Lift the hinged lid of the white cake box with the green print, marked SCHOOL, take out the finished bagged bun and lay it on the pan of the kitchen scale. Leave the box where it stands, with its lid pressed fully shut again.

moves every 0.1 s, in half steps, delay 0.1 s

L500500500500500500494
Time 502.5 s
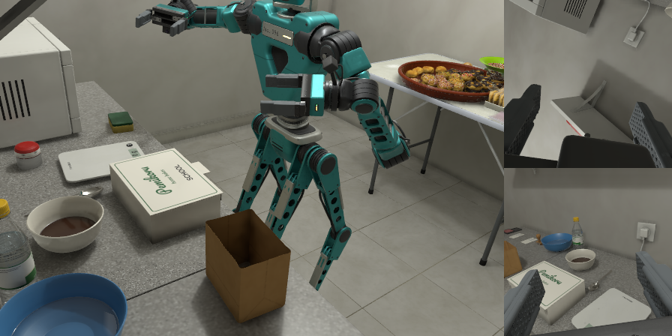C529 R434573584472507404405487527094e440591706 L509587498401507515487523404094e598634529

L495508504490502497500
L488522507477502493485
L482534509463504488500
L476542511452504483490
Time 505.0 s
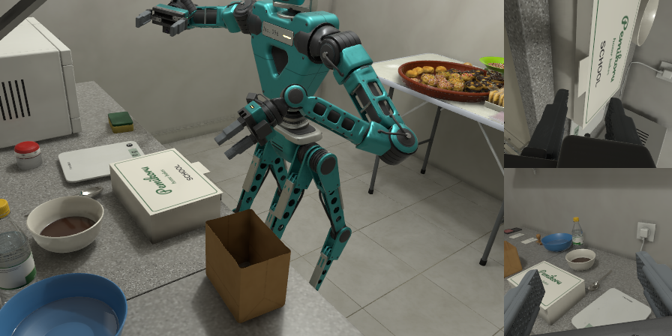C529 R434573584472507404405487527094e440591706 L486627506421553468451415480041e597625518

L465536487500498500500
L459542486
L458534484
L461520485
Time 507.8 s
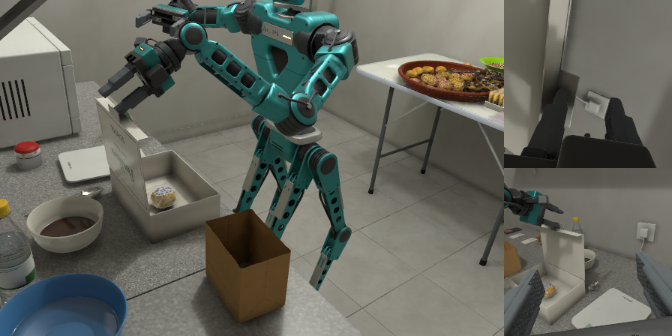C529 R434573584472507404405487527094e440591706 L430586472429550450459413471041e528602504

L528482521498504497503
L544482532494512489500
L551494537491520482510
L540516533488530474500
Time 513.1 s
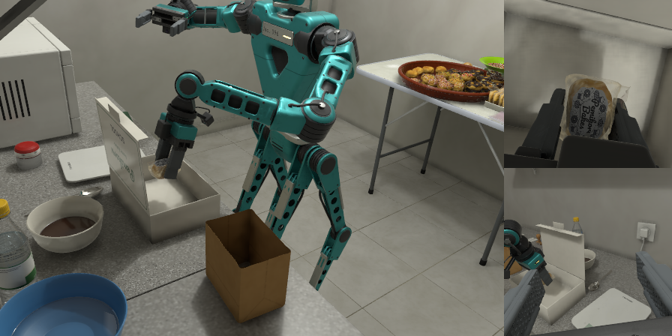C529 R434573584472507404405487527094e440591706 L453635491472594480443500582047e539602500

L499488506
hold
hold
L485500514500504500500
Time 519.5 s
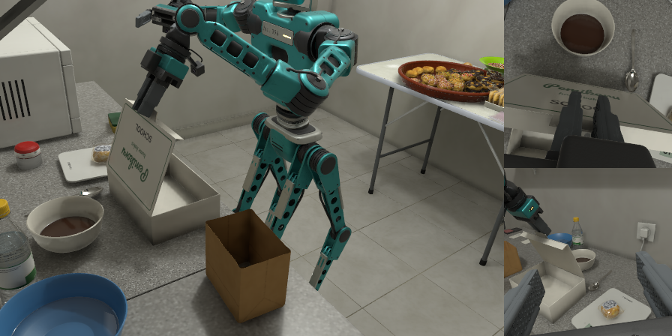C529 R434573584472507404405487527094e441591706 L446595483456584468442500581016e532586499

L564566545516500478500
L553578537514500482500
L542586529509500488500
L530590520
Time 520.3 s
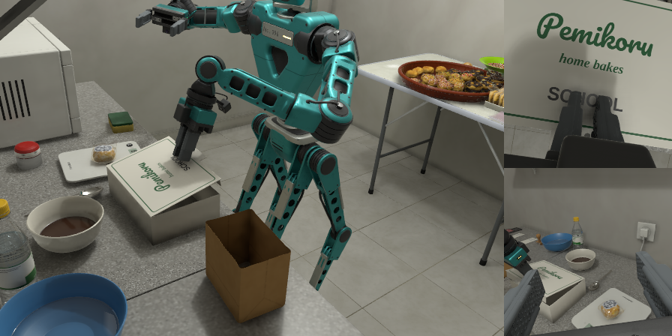C529 R434573584472507404405487527094e440591706 L463630494470593478442500581016e548601497

L501528502
L500516500
L500510500
L500506500
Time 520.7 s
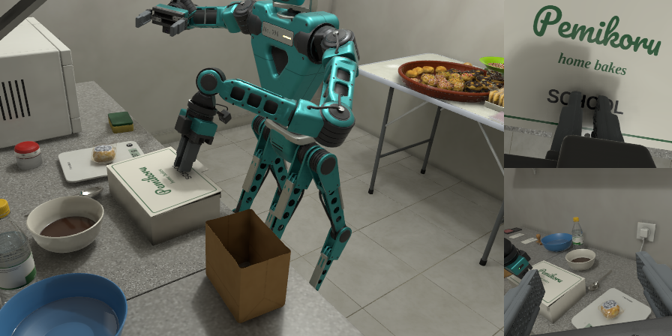C529 R434573584472507404405487527094e440591706 L463635494470593478442500581016e550604497

L500504500
L500504500
L500506500
L500506500
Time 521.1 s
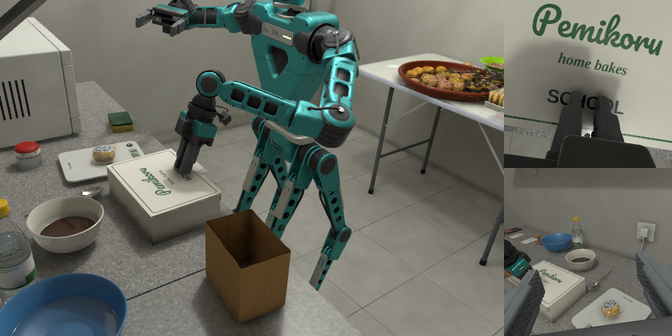C529 R434573584472507404405487527094e440591706 L463636494470593478442500581016e550604497

L500506500
L500508500
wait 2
L504492502500500500509
L508476507500500500532
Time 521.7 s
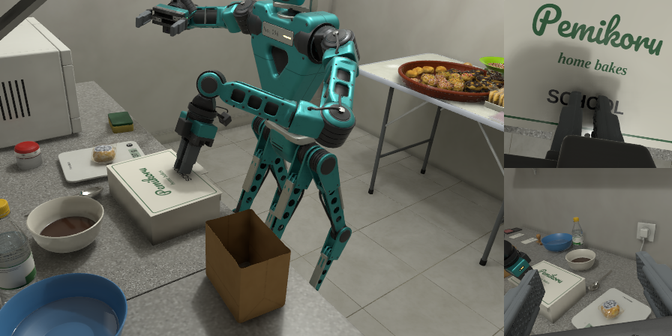C529 R434573584472507404405487527094e440591706 L463636494470593478442500581017e550604497

L514452512498500501500
L525438516496500505540
L537438525493500510537
L544444532490500513540
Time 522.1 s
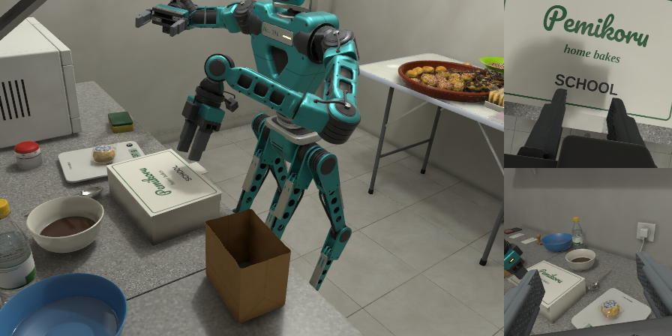C529 R434573584472507404405487527094e440591706 L467625497466591476442500581049e552601496

L541452531490500513536
L535462526491500512532
L523474517496500508500
L514486509498500504500
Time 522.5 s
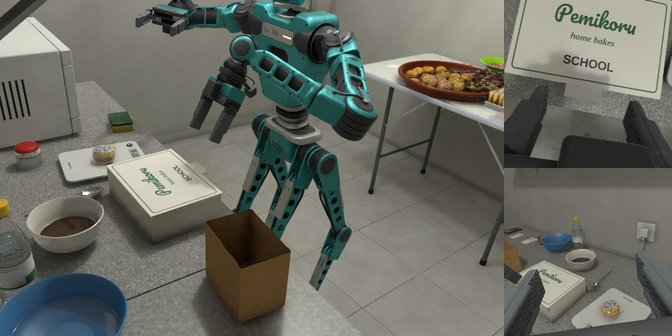C529 R434573584472507404405487527094e440591706 L476615504457585470442500581089e562597494

L505494504
hold
hold
L500500500
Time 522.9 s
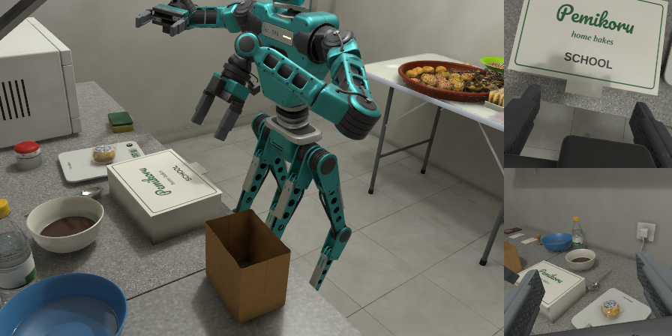C529 R434573584472507404405487527094e440591706 L477614504457585469442500581094e562597494

hold
hold
hold
hold
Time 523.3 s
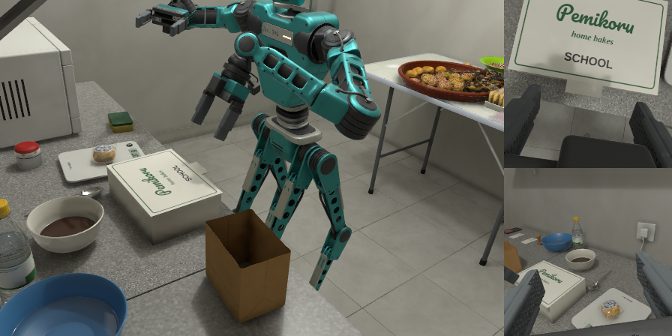C529 R434573584472507404405487527094e440591706 L477614504457585469442500581094e562597494

hold
hold
hold
hold
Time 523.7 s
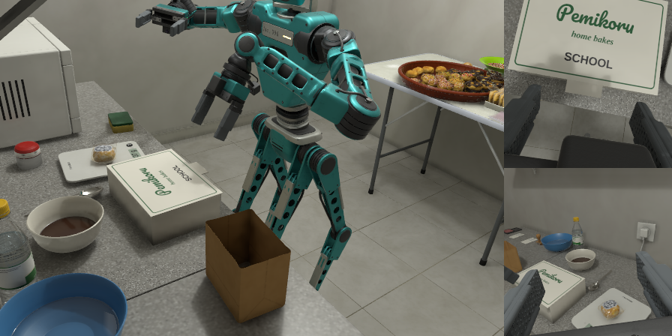C529 R434573584472507404405487527094e440591706 L477614504457585469442500581094e562597494

done
